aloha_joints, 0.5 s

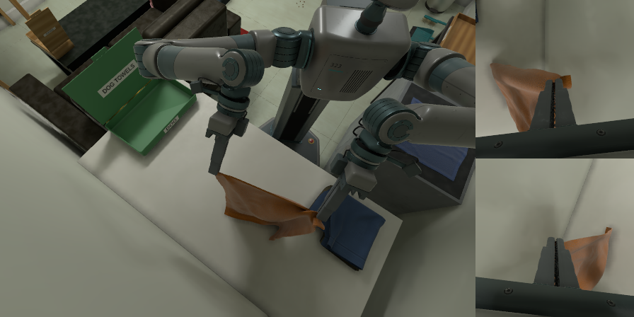R joints 113 66 -72 123 -97 107 -21, 550 -412 538, 58 -18 -79, -76 24 -61, 3. L joints 121 6 -90 93 -95 79 -17, 637 -130 539, 59 -19 -79, 75 -24 61, 3. Torso joints 779. Base. Camera 722 -350 1112, -34 -1 -94, -10 99 3
[2.119, 0.112, -1.570, 1.627, -1.654, 1.378, -0.298, 0.03, 1.971, 1.160, -1.251, 2.154, -1.701, 1.862, -0.371, 0.02, 0.779, 0.000, 0.000, 0.000]

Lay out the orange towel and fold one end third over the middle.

[2.123, 0.113, -1.573, 1.633, -1.660, 1.376, -0.292, 0.00, 1.974, 1.160, -1.250, 2.157, -1.703, 1.866, -0.370, 0.01, 0.779, 0.000, 0.000, 0.000]
